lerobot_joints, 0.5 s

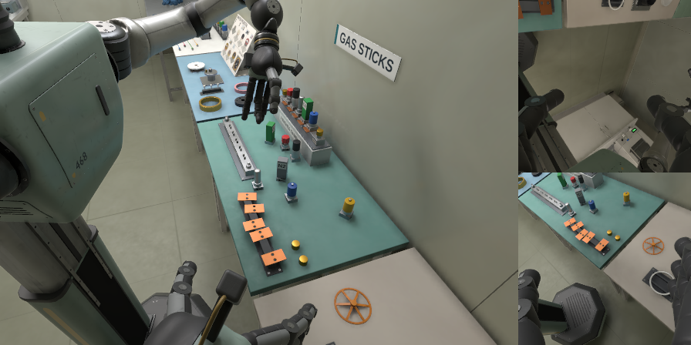R joints -15 79 42 126 -69 38 166, 423 -273 462, 25 77 -58, 91 -39 -13, 126, tips 0 -75 145, 23 74 147, 0 74 147, -23 74 147. L joints 78 69 -52 121 -75 35 -96, 443 174 451, 1 -70 -71, 34 -66 67, 83, tips 0 52 145, 23 -102 130, 0 -48 147, -23 -102 130. Torso joints 898. Base. Camera 450 -425 798, -3 75 -67, 100 4 0
{"right_j1.pos": -15.0, "right_j2.pos": 79.2, "right_j3.pos": 42.3, "right_j4.pos": 125.5, "right_j5.pos": -69.1, "right_j6.pos": 38.4, "right_j7.pos": 165.9, "right_grip.pos": 100, "right_thumb_x.pos": 0.0, "right_thumb_y.pos": -75.3, "right_thumb_z.pos": 145.1, "right_index_x.pos": 23.0, "right_index_y.pos": 73.6, "right_index_z.pos": 146.7, "right_middle_x.pos": 0.0, "right_middle_y.pos": 73.6, "right_middle_z.pos": 146.7, "right_ring_x.pos": -23.0, "right_ring_y.pos": 73.6, "right_ring_z.pos": 146.7, "left_j1.pos": 78.0, "left_j2.pos": 68.9, "left_j3.pos": -52.0, "left_j4.pos": 120.6, "left_j5.pos": -75.1, "left_j6.pos": 35.0, "left_j7.pos": -95.6, "left_grip.pos": 66, "left_thumb_x.pos": 0.0, "left_thumb_y.pos": 52.3, "left_thumb_z.pos": 145.3, "left_index_x.pos": 23.0, "left_index_y.pos": -102.3, "left_index_z.pos": 129.6, "left_middle_x.pos": 0.0, "left_middle_y.pos": -48.1, "left_middle_z.pos": 146.8, "left_ring_x.pos": -23.0, "left_ring_y.pos": -102.2, "left_ring_z.pos": 129.6, "t1.pos": 898.1, "forward.pos": 0.0, "left.pos": 0.0, "turn_left.pos": 0.0}

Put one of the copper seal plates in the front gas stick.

{"right_j1.pos": -15.0, "right_j2.pos": 79.1, "right_j3.pos": 42.3, "right_j4.pos": 125.5, "right_j5.pos": -69.2, "right_j6.pos": 38.4, "right_j7.pos": 165.8, "right_grip.pos": 100, "right_thumb_x.pos": 0.0, "right_thumb_y.pos": -75.3, "right_thumb_z.pos": 145.1, "right_index_x.pos": 23.0, "right_index_y.pos": 73.6, "right_index_z.pos": 146.8, "right_middle_x.pos": 0.0, "right_middle_y.pos": 73.6, "right_middle_z.pos": 146.8, "right_ring_x.pos": -23.0, "right_ring_y.pos": 73.6, "right_ring_z.pos": 146.8, "left_j1.pos": 95.2, "left_j2.pos": 55.1, "left_j3.pos": -81.6, "left_j4.pos": 110.4, "left_j5.pos": -77.0, "left_j6.pos": 35.9, "left_j7.pos": -69.6, "left_grip.pos": 59, "left_thumb_x.pos": 0.0, "left_thumb_y.pos": 47.6, "left_thumb_z.pos": 144.7, "left_index_x.pos": 23.0, "left_index_y.pos": -102.3, "left_index_z.pos": 128.6, "left_middle_x.pos": 0.0, "left_middle_y.pos": -45.8, "left_middle_z.pos": 146.6, "left_ring_x.pos": -23.0, "left_ring_y.pos": -102.2, "left_ring_z.pos": 128.6, "t1.pos": 898.2, "forward.pos": 0.0, "left.pos": 0.0, "turn_left.pos": 0.0}
